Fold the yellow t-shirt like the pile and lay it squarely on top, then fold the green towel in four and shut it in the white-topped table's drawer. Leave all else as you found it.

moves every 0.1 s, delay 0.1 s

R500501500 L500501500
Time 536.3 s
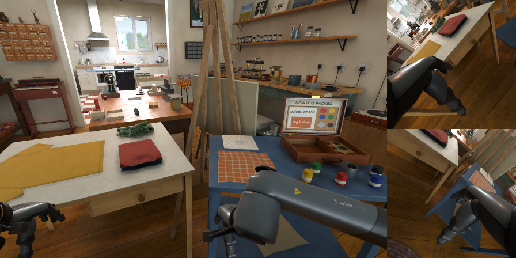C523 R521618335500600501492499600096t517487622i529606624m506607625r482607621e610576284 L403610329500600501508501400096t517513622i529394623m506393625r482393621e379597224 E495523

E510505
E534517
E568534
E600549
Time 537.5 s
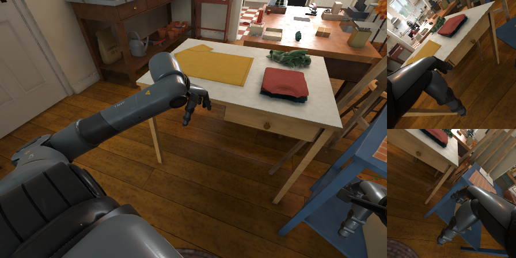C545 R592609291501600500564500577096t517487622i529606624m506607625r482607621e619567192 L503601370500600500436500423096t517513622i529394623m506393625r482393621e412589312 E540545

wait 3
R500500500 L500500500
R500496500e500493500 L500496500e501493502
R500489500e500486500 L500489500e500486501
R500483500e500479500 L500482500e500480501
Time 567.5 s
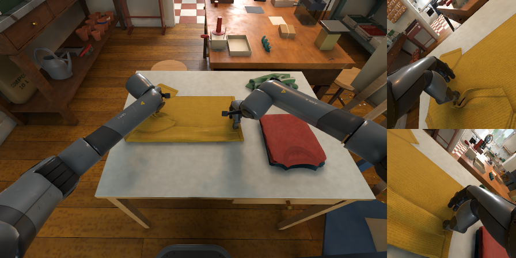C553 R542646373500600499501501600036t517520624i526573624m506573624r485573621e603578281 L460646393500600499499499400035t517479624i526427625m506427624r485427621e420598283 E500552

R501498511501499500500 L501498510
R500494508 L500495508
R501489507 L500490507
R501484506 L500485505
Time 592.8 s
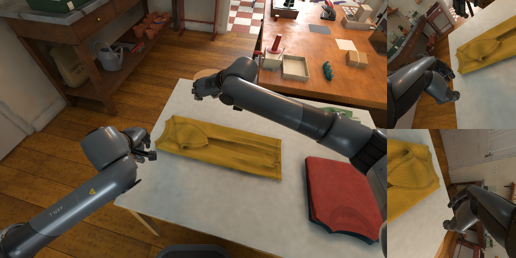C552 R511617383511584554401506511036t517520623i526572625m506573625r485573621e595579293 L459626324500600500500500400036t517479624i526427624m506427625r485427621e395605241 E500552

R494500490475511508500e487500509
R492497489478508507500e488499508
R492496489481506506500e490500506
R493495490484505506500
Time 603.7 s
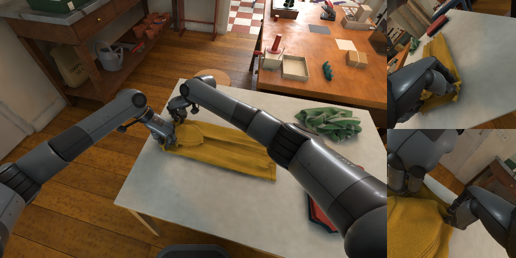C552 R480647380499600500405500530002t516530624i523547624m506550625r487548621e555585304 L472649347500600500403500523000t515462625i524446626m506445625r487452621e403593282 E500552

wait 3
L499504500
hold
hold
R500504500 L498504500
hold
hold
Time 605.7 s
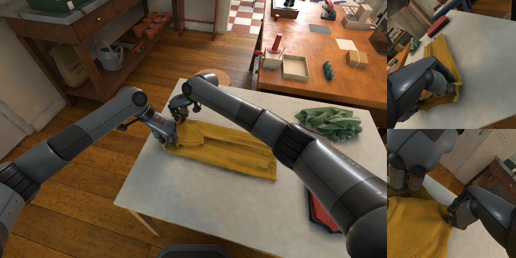C552 R483644379500600500405500530001t516532624i524549624m506550625r487548621e561585303 L474645346500600500403500523000t515462625i524446626m506445625r487452621e403592281 E500552

R511482497 L512482497500501500500
R513481496 L513480496
R514480496 L515480495
R515480495 L516480495
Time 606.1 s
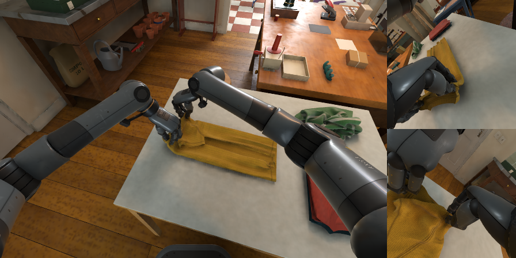C552 R488636377499600500405499530001t516532624i524549624m506550625r487548621e569584302 L479637345500600500403500523000t515461625i524446626m506445625r487452621e403590283 E500552

R515479495 L516480495
R516480494500500499500 L517480494
R518481494 L518480494
R519481494500500500500 L519481494
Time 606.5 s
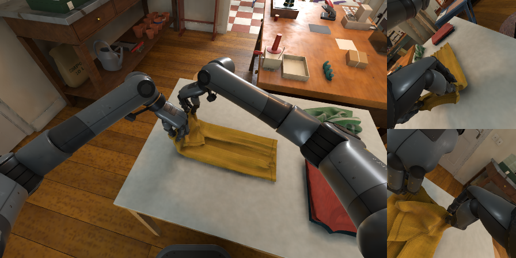C552 R495627375500600500405500530001t516532624i524549624m506550625r487548621e577583301 L487628342500600500403500524000t515461625i524446626m506445625r487452621e405589286 E500552

R519481493 L519482493500501500500
R520482493 L520482493
R521481493e520491495 L521482493
R521481493 L522481493
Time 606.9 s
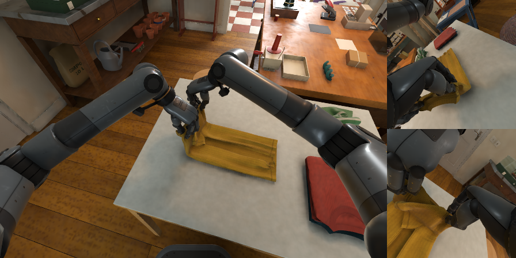C552 R503619372500600500405500530001t516532624i524549624m506550625r487548621e585581298 L495620340500600500403500524000t515461625i524446626m506445625r487452621e409588290 E500552

R522481493 L523481492
R523483492 L523482492
R523484492 L523484492
R523486493 L523487493
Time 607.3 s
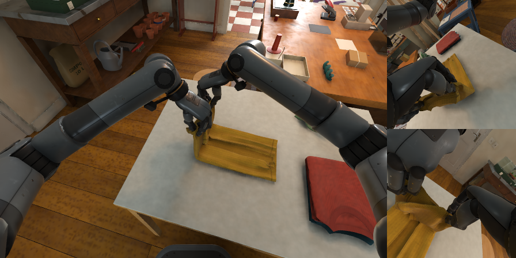C552 R513611369499600500405499530001t516532624i524549624m506550625r487548621e594578294 L505612336500600500403500524000t515461625i524446626m506445625r487452621e414586294 E500552

R523491493 L523491493
R523495492 L523495493
R522501492 L523501492500501500500
R522506492 L523506492
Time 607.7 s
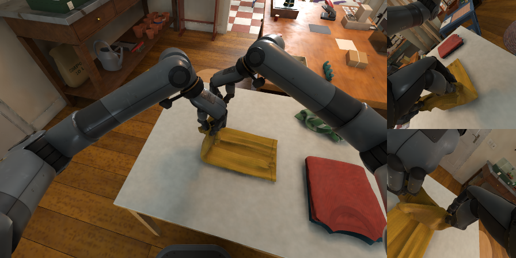C552 R522608366499600500405499530001t516532624i524549624m506550625r487548621e599577291 L514609334500600500403500524000t515461625i524446626m506445625r487452621e419585297 E500552

R523511492 L522511492
R523513492 L522514493
R523516492 L523516492
R522518492 L523518492
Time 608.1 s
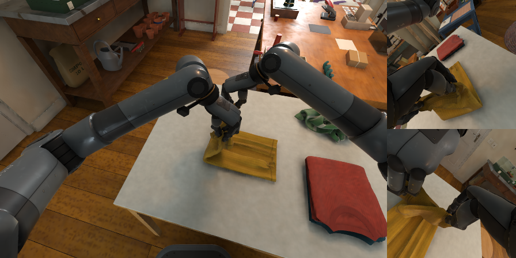C552 R531612363499600500405499530001t516532624i524549624m506550625r487548621e605578284 L523613330500600500403500525000t515461625i524446626m506445625r487452621e425587298 E500552

R522518492 L522518492
R522518492 L522518492
R522517492 L521517493
R521516492 L521517493500501500500
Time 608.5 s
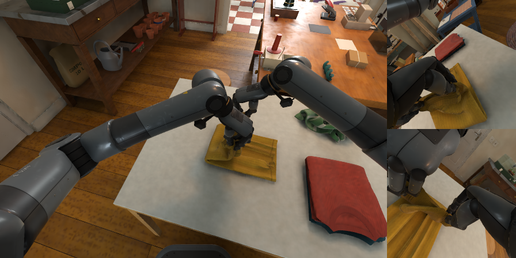C552 R542621359499600500405499530001t516532624i524549624m506550625r487548621e611579276 L534622327499600500403500525000t515461625i524446626m506445625r487452621e434591298 E500552

R521516493 L521517493
R520518493 L520517493
R520518493 L520517493
R519518493 L519518493
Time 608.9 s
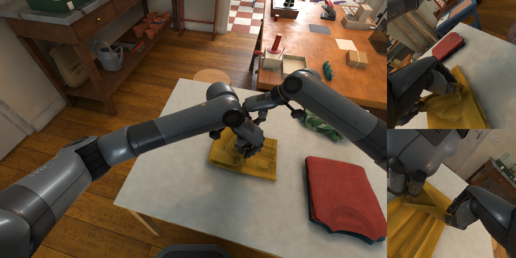C552 R551628356499600500405500531001t516532624i524549624m506550625r487548621e614580270 L543629324499600499403499526000t515461625i524446626m506445625r487452621e441593298 E500552

R518518493e505499491 L518518493
R517517494500499499500 L516517494
R514514495 L514515495
R511512496500500500500 L512512496
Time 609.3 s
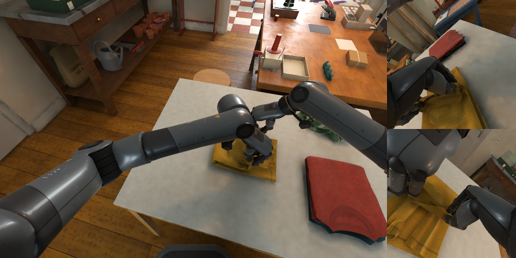C552 R559636354500600500405500530001t516532624i524549624m506550625r487548621e616580266 L551637321499600499403499526000t515461625i524446626m506445625r487452621e447594297 E500552

R509510496 L509509497
R507507497 L506507497
R504505498 L504505498
R503503499 L503503499
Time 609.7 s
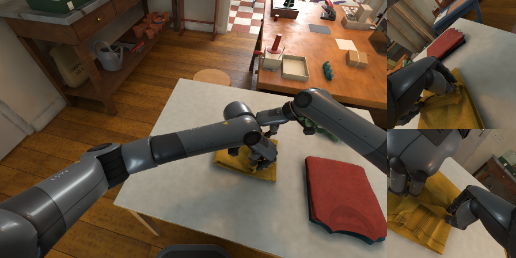C552 R563640353500600500405500530001t516532624i524549624m506550625r487548621e616581264 L554641320499600499403499526000t515461625i524446626m506445625r487452621e450595296 E500552

hold
L500501500500501500500
R500500500
hold
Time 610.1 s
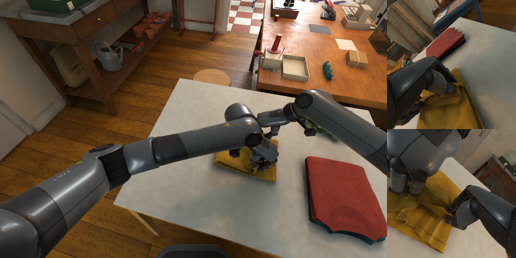C552 R563641353500600500405500530001t516532624i524549624m506550625r487548621e616581264 L555642320499600499404500527000t515461625i524446626m506445625r487452621e450595296 E500552

hold
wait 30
R498500501 L498500500
R496500501 L496500501
R494500502 L494500501
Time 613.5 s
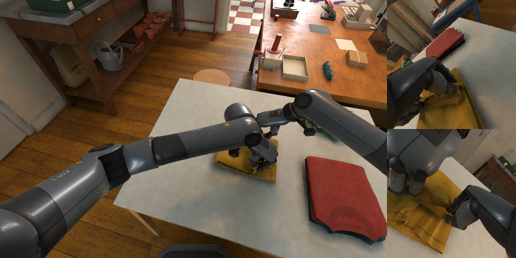C552 R563641353500600500405500530001t516532624i524549624m506550625r487548621e616581265 L554642320499600500404500527000t515461625i524446626m506445625r487452621e450595296 E500552

R493500502 L494500501501500499500
R493500501 L494500501
R495499501 L495500501
R497499501 L497500501
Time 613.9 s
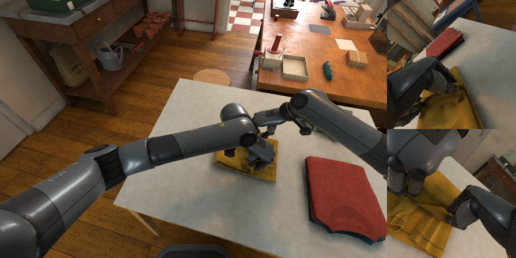C552 R560641353500600500405500530001t516532624i524549624m506550625r487548621e615582266 L552642321500600501404500527000t515461625i524446626m506445625r487452621e447596296 E500552

hold
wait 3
Rt502516495i499493497m500497498r500502500 Lt504483494i499510496m500504498r500498500
R501500500t501505499i501506501m500508500r499507500 Lt503497497i500498499m500495499r499493500
Rt501492500i502520501m500516500r498525502 Lt502513499i501485500m500489499r498475502
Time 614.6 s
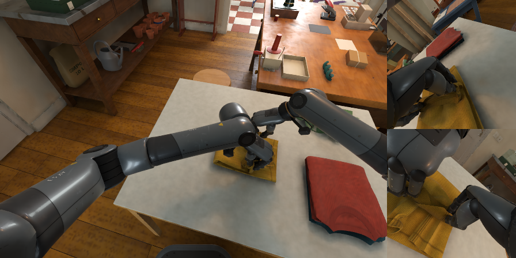C552 R560640354500600500405500530002t516532623i524549624m506551625r487548621e615582266 L552642321500600500404500527000t515461624i524446626m506445625r487451621e447596296 E500552

Rt500487500i502523500m500520499r498527502 Lt502519499i502481500m500486499r498476500
Rt500485500i502520499m500515499r498518500 Lt501521500i502483499m500486500r498482500
Rt500492500i501510499m500510500r499506498 Lt500511500i501491499r499493498
Rt500498500i500503500m500504500 Lt500503500i500497499r500498499
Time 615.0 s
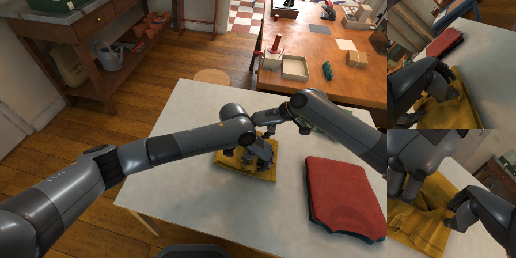C552 R560640354500600500405500530032t517522623i526571625m506570624r485574623e615582266 L552642321500600500404500527031t517477623i526429625m506431624r485428622e447596295 E500552

hold
Li500501500
hold
L501500499
R501500499
R503500499 L502500499
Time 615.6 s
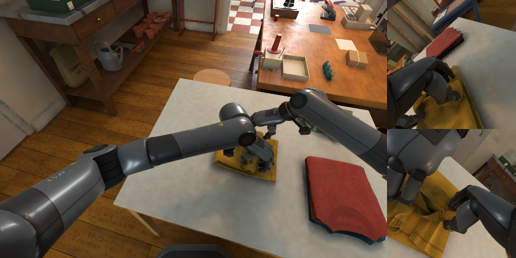C552 R560640354500600500405500530038t517520623i526574625m506574624r485574621e615582266 L552642321500600500404500527037t517480623i526427625m506427624r485426621e447596295 E500552

R503500499 L503500499
R504500499 L504500499
R504500498 L504500499
R504500498 L504500499
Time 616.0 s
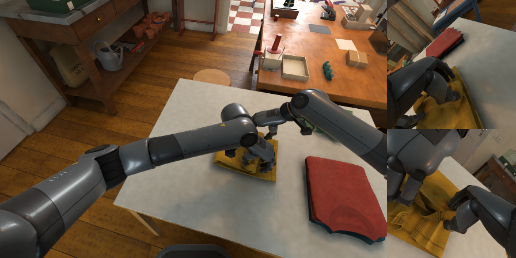C552 R562640353500600500405500530038t517520623i526574625m506574624r485574621e616581265 L553642320500600500404500527037t517480623i526427625m506427624r485426621e449596296 E500552

R504500498 L504500499500499500500
R504500499 L504500499
R504500499 L503500499
R504500499 L503500499
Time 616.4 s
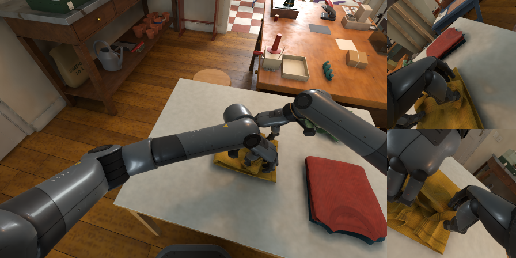C552 R563641353500600500405500530038t517520623i526574625m506574624r485574621e616581264 L555642320500600500403500526037t517480623i526427625m506427624r485426621e450596295 E500552

R503500499 L503500499
hold
R501500500
L500500500
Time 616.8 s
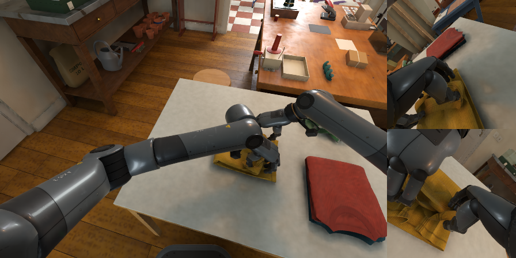C552 R564641352500600500405500530038t517520623i526574625m506574624r485574621e616581264 L556642320500600500403500526037t517480623i526427625m506427624r485426621e451595295 E500552

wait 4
L500500500
R501500499 L501500500499500500500
R502500499 L502501499
R504500498499500499500 L504501499500500499500
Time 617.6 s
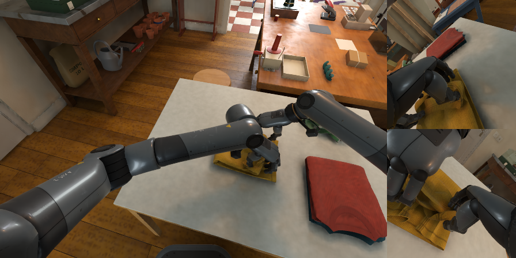C552 R565641352500600500405500530038t517520623i526574625m506574624r485574621e617581263 L557642319500600499403500526037t517480623i526427625m506427624r485426621e451595295 E500552

R505501497499500498500 L506501499500500498500
R507501496499500497500 L508501498499500497500
R510501495499500497500 L511501497499500497500
R512501495499500496500 L512501497499500496500
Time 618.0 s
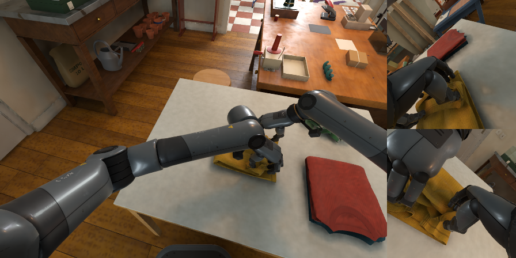C552 R568641351504600499405504530038t517520623i526574625m506574624r485574621e618579263 L560642319504600499404504526037t517480623i526427625m506427624r485426621e454596295 E500552

R513501495498500496500 L513500497499500496500
R513501495498499496500 L514500496499500496500
R513500495499499496500 L514500496499500496500
R514500496499500496500 L514501496499500495500
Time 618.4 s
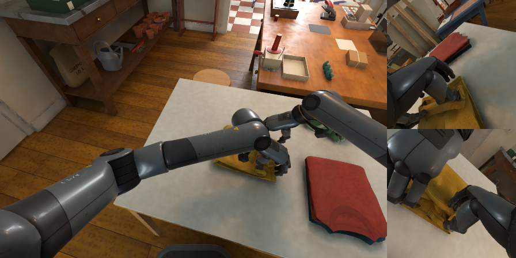C552 R574642348510599497405510529038t517520623i526574625m506574624r485574621e619577261 L566643317510599497404510526037t517480623i526427625m506427624r485426621e457597293 E500552

R514500496498500496500 L514500496499500495500
R512500496498500496500 L512500496499500496500
R510499497499500497500 L510500497499500497500
R509498497500500500500 L508498498500500500500e507493504
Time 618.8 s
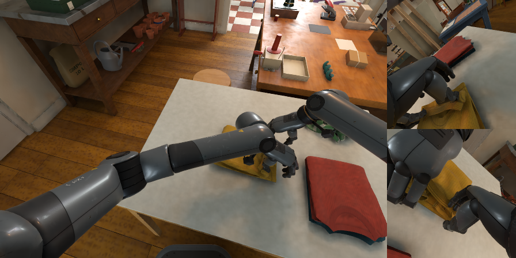C552 R580642347515599495406516529038t517520623i526574625m506574624r485574621e620575260 L572643315515599495405516526037t517480623i526427625m506427624r485426621e460597292 E500552

R508496498501500503500 L508495498501500503500e508487508
R508493498502500505500 L508492497501500505500e509486509
R508490498502500505500 L507490497501500505500e509485509
R507487499502500505500 L506487498502500505500e508481511
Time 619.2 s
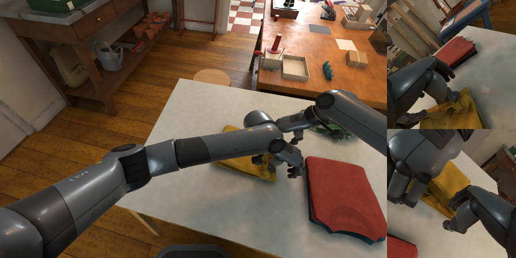C552 R583639346509600497405510530038t517520623i526574625m506574624r485574621e621573258 L575640314509599496404510526037t517480623i526427625m506427624r485426621e464592295 E500552

R506485499501500504500 L505485499502500505500e507477513
R505485499501500504500 L504484499501500504500e506476514
R504484500501500504500 L503484500501500504500e505476512
R502487500501500504500 L502486499501500503500e506480510
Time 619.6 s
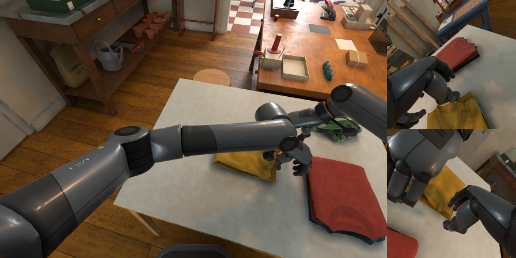C552 R585632346503600499405503530038t517520623i526574625m506574624r485574621e623571255 L577634314503600499404503526037t517480623i526427625m506427624r485426621e467582301 E500552

R502489500 L501488499501500502500e503485507
R501492500500500502500 L500492499500500502500e502488505
R500495501 L500495500e502490504
Le501495502
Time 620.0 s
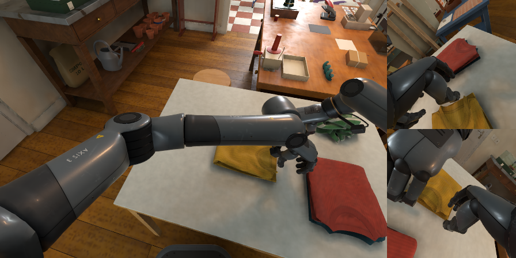C552 R586629346500600499404500530038t517520623i526574625m506574624r485574621e623570255 L577630314500600499404500526037t517480623i526427625m506427624r485426621e468576303 E500552

L500499500
hold
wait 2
B500500499
R499499500 L499500501 B500500498
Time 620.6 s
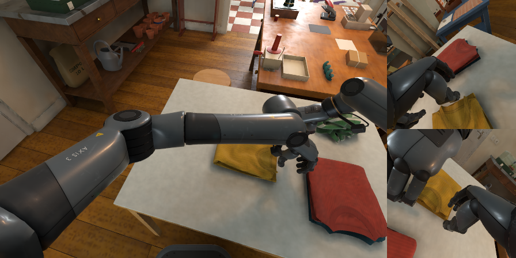C552 R586629346500600499404500530038t517520623i526574625m506574624r485574621e623570255 L577630314500600499404500526037t517480623i526427625m506427624r485426621e467575304 E500552

R498499501 B500500495
R497500502 L498500501 B500500493
R497500502500499500500 L497500502500499500500 B500500491
R496500503 L496500503 B500500489
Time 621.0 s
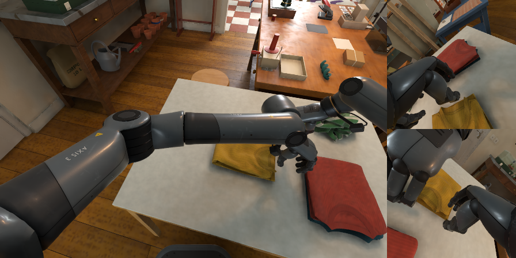C552 R585629347500600499404500529038t517520623i526574625m506574624r485574621e623570256 L576630315500600499403500526037t517480623i526427625m506427624r485426621e467576304 E500552

R493500504500499500500 L495500504500498500500 B500500487
R491500505500498500500 L494500505 B500500486
R489500507500497500500 L492500506500498500500 B500500485
R488501508500497500500 L490500507500497500500 B500500483
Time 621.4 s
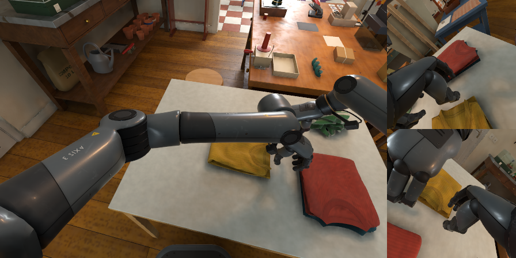C552 R581629349500600499403500526038t517520623i526574625m506574624r485574621e621572259 L574630317500600499403500523037t517480623i526427625m506427624r485426621e464576305 E500552

R486500508500497500500 L489500508500497500500 B500500482
R485499509501497500500 L489500507500497500500 B500500480
R484500509500497500500 L488499508500497500500 B500500479
R483500509500497500500 L487500509500496500500 B500500478
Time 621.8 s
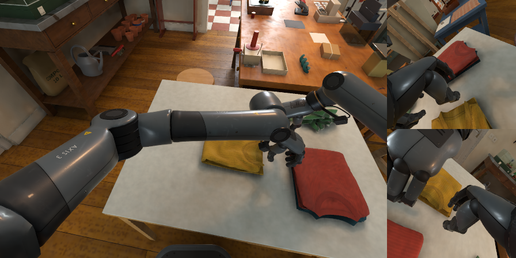C552 R575629353500600499402500522038t517520623i526574625m506574624r485574621e619575264 L569630320500600499402500519037t517480623i526427625m506427624r485426621e459577306 E500552

R481500510500496500500e492503515 L485500510500496500500 B500500478
R480500511500495500500 L484500510500496500500 B500500477
R479500511500495500500 L484499509500495500500 B500500476
R478500510500496501500 L483500509500495501500 B500500476
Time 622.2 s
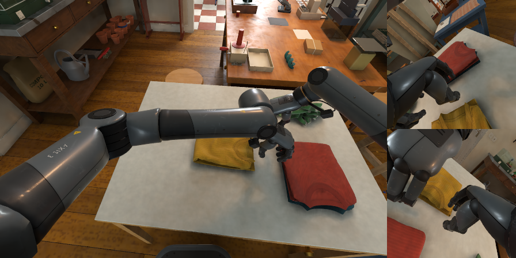C552 R567629357500600499401500516038t517520623i526574625m506574624r485574621e615576271 L563630324500600499401500513037t517480623i526427625m506427624r485426621e453577306 E500552

R478500510501496501500 L483500509500496501500 B500500476
R478500510501496500500 L483500509500496500500 B500500476
R477500510500495500500 L482500510500495500500 B500500475
R476500510500495500500 L481500509500495500500 B500500476
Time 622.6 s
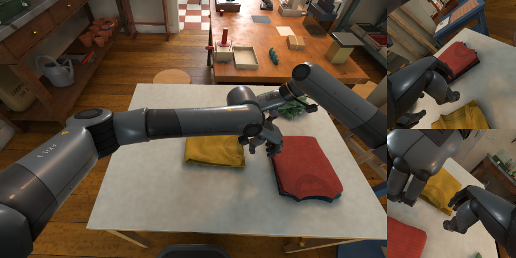C552 R557629361500600500400500510038t517520623i526574625m506574624r485574621e610579277 L556630328500600499400500506037t517480623i526427625m506427624r485426621e446578306 E500552

R476500509500495500500 L481500508500495500500e482498501 B500500477
R476500508500496500500 L481500508500495500500 B500500478
R476500508500496500500 L482500508500496500500 B500500478
R478499507500496500500 L483500507500496500500 B500500479
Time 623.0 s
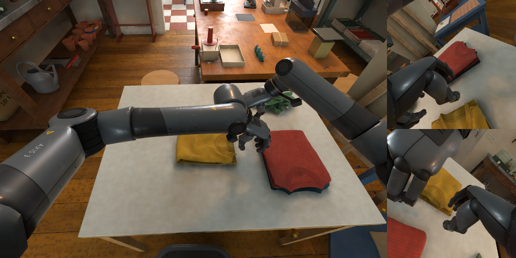C552 R547629365500600499400500503038t517520623i526574625m506574624r485574621e604580285 L547629331500600500400500499037t517480623i526427625m506427624r485426621e438577306 E500552

R479500506500496500500 L483500507500496500500 B500500480
R479500506501496500500 L483500506500496500500 B500500482
R479500506501496500500 L484500505500496500500 B500500483
R480499505500496500500 L485500504500496500500 B500500485
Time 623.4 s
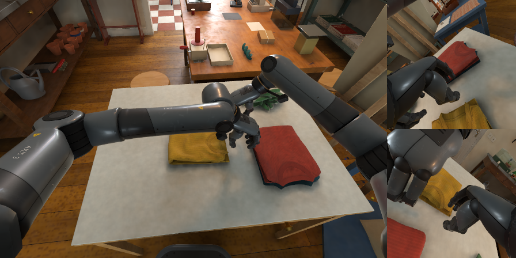C552 R538629368500600500400500496038t517520623i526574625m506574624r485574621e597581290 L540629334500600500400500493037t517480623i526427625m506427624r485426621e431578305 E500552

R482500504500496500500 L486500505500497501500 B500500486
R484500504500497501500 L488500504500497501500 B500500488
R487500503500498500500 L489500503500497500500 B500500490
R487499502500498500500 L490500502 B500500492
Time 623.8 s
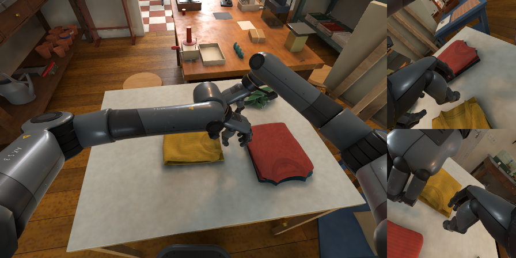C552 R530629369500600499400500491038t517520623i526574625m506574624r485574621e591581294 L534630336500600500401500487037t517480623i526427625m506427624r485426621e426578304 E500552

R489500502500498500500e494496506 L491499503500498500500 B500500494
R491500501500498500500 L493499502 B500500496
R493499501 L495500501500499500500
R495500501500499500500 L496500501500499500500
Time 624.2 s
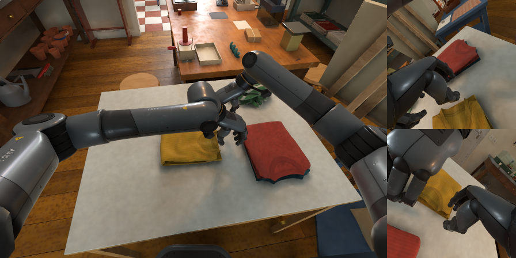C552 R526629370500600499401500488038t517520623i526574625m506574624r485574621e589580296 L531629337500600500401500485037t517480623i526427625m506427624r485426621e424578303 E500552

R496500501 L497500501
R496500501 L497500500
hold
R500499500
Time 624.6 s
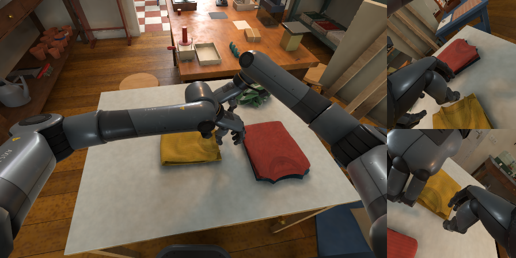C552 R524629370500600499401500488038t517520623i526574625m506574624r485574621e587580297 L530629337500600500401500484037t517480623i526427625m506427624r485426621e422578303 E500552

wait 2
Lt500501500i500499500m500499500r500499500
Rt500495500i500505500m500505500r500505500 L499500500500499500500t500505500i501495500m500494500r500495500
R499500500500499500500 L499499500500498500500
R498500500 L499499499500496500500
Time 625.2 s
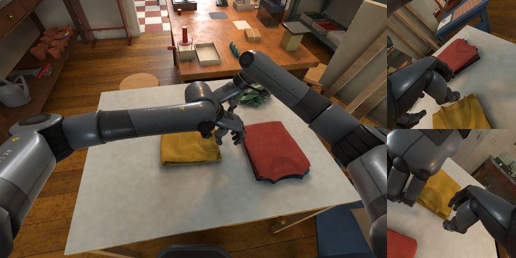C552 R524628370500600499401500487042t517518624i526576625m506576624r485576621e587580297 L530629337500600500401500483042t517483623i526424625m506423624r485423621e422578302 E500552

R498500500500498500500 L498499499500494500500m500499500
R497500500500498500500 L496500499500492500500
R496500500500497500500 L496499499500489500500
R496500500500496500500 L495499499500486500500
